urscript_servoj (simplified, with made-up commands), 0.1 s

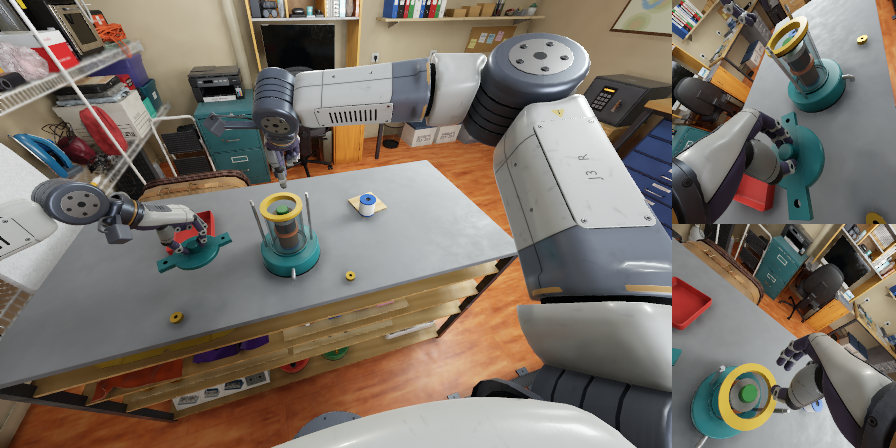R joints 114 19 -105 91 77 -70 74, 614 -14 258, 0 0 -100, 100 3 0, 30, tips 14 24 124, 24 69 125, 6 69 126, -10 40 66, -22 39 59. L joints 94 60 -98 101 101 -50 -17, 561 228 140, -1 1 -100, -59 80 1, 20, tips 15 -27 124, 24 -62 126, 7 -62 125, -10 -43 56, -22 -42 51. Torso joints 674. Base. Camera 129 -21 568, 68 -18 -71, -26 -97 0
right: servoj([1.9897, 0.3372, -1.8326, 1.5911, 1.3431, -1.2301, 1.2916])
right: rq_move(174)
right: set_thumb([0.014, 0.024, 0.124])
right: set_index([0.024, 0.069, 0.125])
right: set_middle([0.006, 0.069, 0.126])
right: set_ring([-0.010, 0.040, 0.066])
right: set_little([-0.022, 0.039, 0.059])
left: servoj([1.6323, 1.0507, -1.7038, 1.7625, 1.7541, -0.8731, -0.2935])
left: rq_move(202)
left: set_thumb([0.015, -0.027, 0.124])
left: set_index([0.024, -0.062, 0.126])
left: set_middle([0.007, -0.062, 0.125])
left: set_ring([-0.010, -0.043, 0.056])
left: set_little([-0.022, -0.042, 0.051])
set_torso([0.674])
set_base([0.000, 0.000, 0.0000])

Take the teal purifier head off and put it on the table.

right: servoj([1.9805, 0.2793, -1.8368, 1.5123, 1.3475, -1.2536, 1.3229])
right: set_thumb([0.015, 0.024, 0.124])
right: set_index([0.024, 0.070, 0.125])
right: set_middle([0.006, 0.070, 0.125])
right: set_little([-0.021, 0.039, 0.059])
left: servoj([1.5738, 1.0934, -1.7780, 1.7607, 1.6913, -0.7554, -0.2773])
left: rq_move(241)
left: set_thumb([0.017, -0.051, 0.116])
left: set_index([0.022, -0.049, 0.121])
left: set_middle([0.006, -0.051, 0.120])
left: set_little([-0.021, -0.042, 0.051])
